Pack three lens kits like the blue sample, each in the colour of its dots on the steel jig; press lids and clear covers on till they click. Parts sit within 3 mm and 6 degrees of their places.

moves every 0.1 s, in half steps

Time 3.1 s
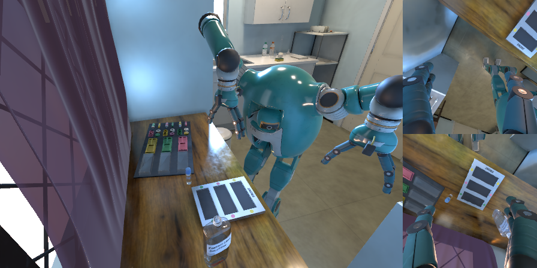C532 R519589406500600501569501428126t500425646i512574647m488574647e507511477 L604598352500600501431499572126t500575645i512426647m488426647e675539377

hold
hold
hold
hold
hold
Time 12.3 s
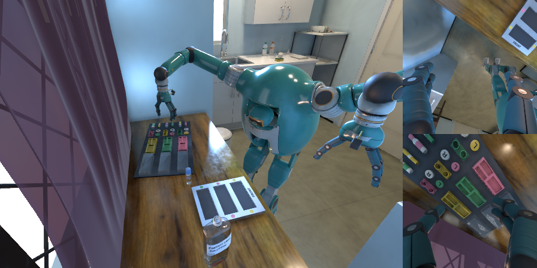C532 R444626501500600499586500449085t500445645i512547647m488547647e480553566 L601598358500600501432499573126t500575645i512426647m488426647e672539382

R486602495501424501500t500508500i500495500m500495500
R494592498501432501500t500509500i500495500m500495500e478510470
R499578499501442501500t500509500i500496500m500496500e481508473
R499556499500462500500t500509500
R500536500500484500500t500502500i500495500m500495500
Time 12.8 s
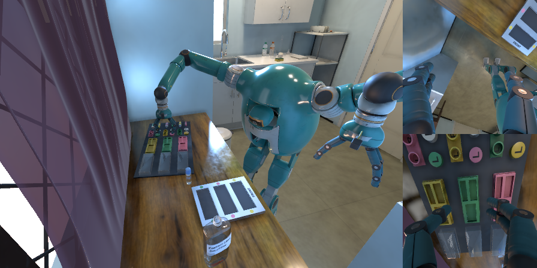C532 R442649500500600501600500505063t500458646i512538647m488538647e474557558 L601598358500600501432499573126t500575645i512426647m488426647e672539382

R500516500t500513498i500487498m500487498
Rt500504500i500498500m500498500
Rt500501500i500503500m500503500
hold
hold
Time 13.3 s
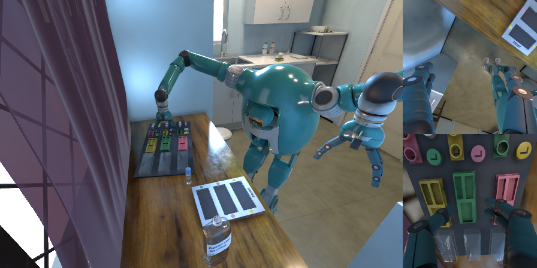C532 R442651500500600501600500506055t500463645i512535646m488535646e474557558 L601598358500600501432499573126t500575645i512426647m488426647e672539382

hold
hold
R494516489
R488532481
R489544482
